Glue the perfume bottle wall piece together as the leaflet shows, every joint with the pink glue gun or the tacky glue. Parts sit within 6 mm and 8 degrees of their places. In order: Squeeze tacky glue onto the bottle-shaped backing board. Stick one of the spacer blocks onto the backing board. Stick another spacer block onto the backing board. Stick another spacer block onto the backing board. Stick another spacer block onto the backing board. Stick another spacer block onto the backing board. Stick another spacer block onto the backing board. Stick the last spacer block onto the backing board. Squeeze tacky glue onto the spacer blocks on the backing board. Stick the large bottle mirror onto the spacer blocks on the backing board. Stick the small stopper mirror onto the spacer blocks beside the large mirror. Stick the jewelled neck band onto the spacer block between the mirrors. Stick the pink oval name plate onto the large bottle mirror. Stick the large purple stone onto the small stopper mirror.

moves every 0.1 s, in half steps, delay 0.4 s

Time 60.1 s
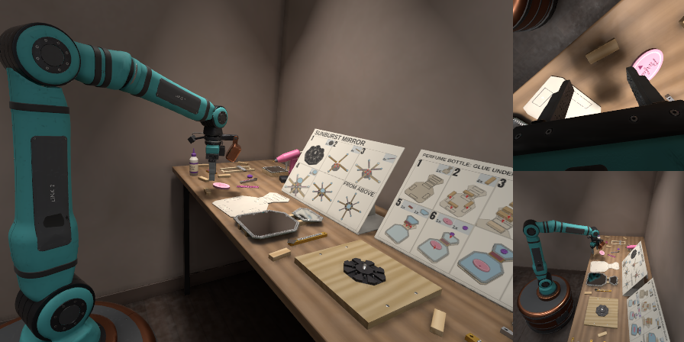C517 R466592516500600500505500600079

R563560460499598498500
R540566473499570498500
R520566483499540499500
R506554492
R500540497
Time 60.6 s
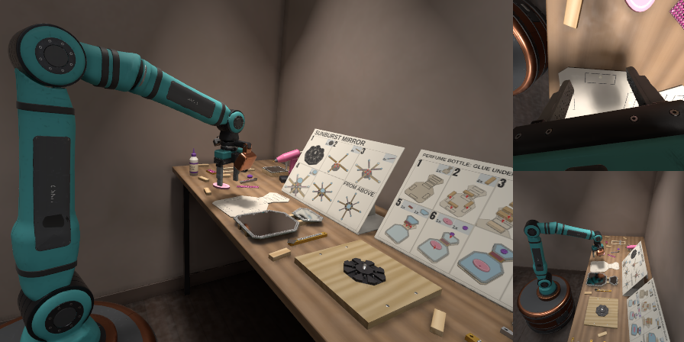C517 R482597506500600500570500572079

R498526499500500500500
R498518499
hold
hold
R498500499
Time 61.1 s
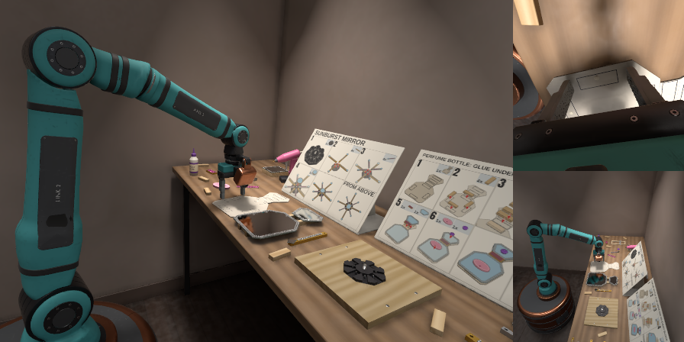C517 R485608504500600500581500558079

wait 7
R500486500
R500472497500496500500
R500450493500480500500
R499436484500460500500
R496436472500434500500
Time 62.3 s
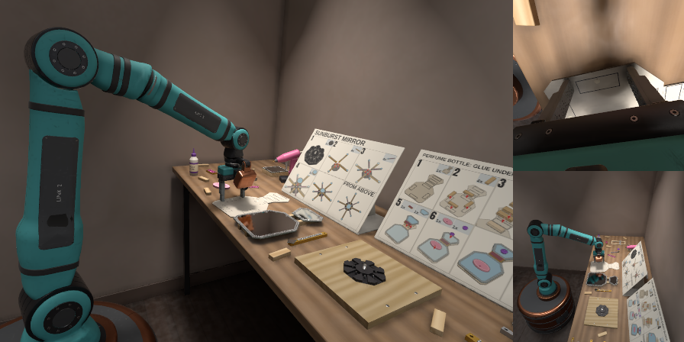C517 R485609504500600500581500558079

R494446458500414500500
R493462448500402500500
R494474439500398500500
R494482437500398500500
R493490434500396500500
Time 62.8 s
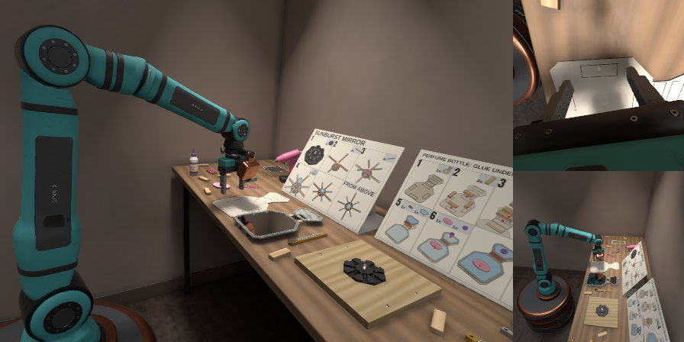C517 R484599501500600500561500579079

R493500436500396500500
R494508438500396500500
R495524448500400500500
R494538456500408500500
R496550473500434500500
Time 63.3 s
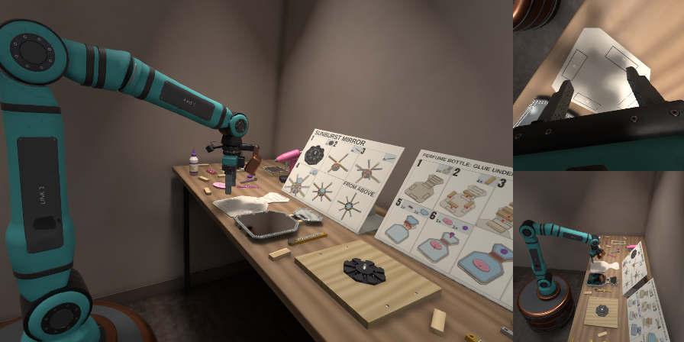C517 R483596489500600500495500600079

R496554485
R499548494
R498538496
R498526499
R498516499
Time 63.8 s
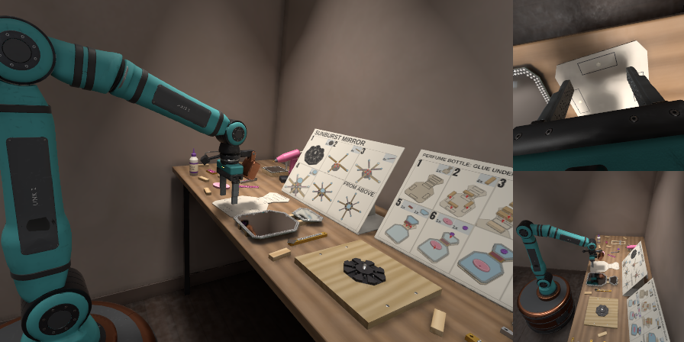C517 R483603482500600500443500582079

R498510499
hold
hold
hold
hold
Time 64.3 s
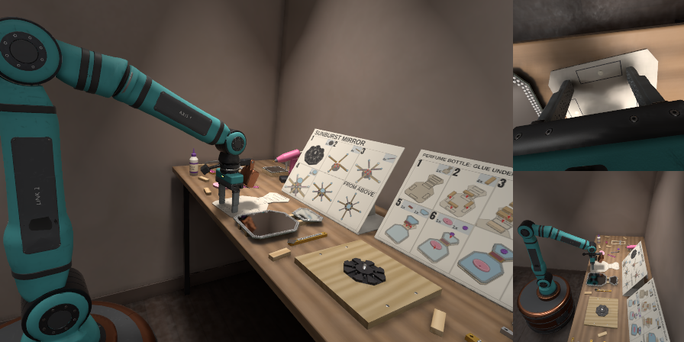C517 R483609481500600500442500581079

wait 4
R498486499
R500472500500496500500
R499450504500480500500
R500438510500458500500
R503440522500432500500
R507450535500414500500
R509464544500402500500
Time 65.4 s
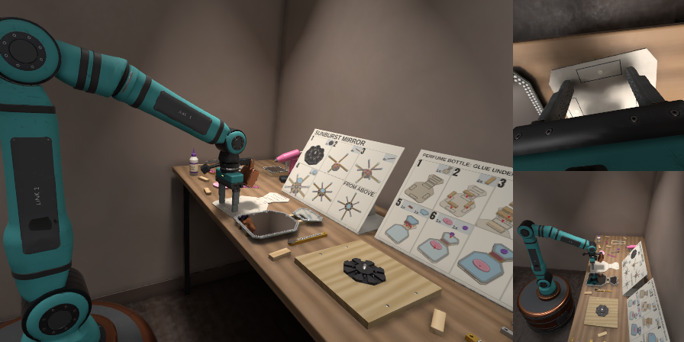C517 R483606481500600500440500580079

R510474550500398500500
R512484553502396499500
R510490554500396500500
R511500555500396500500
R511508551500396502500
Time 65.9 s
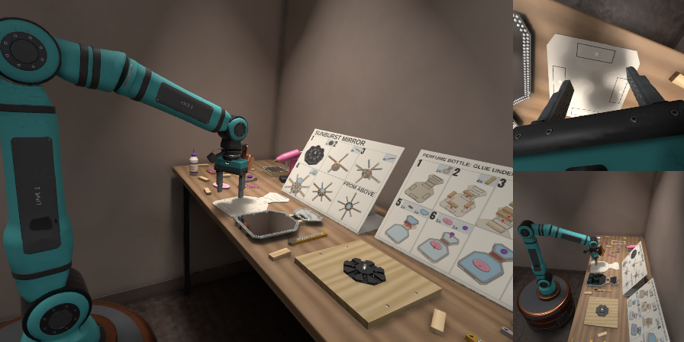C517 R484597488500600500407500536079

R508522542502400502500
R506536534502408500500
R503546522502434501500
R501552512
R501546503500486500500
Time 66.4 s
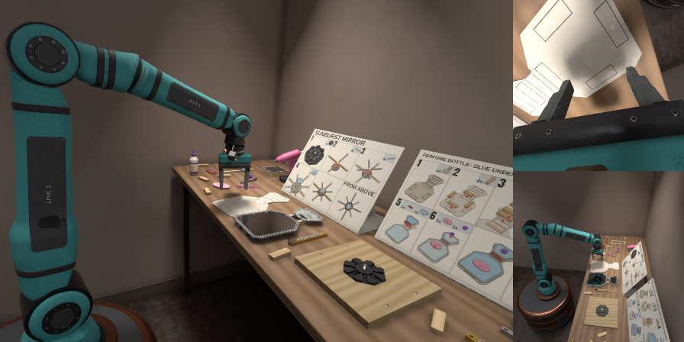C517 R487598499500600500406500467079

R500536500
R498524499
R498518499
hold
hold
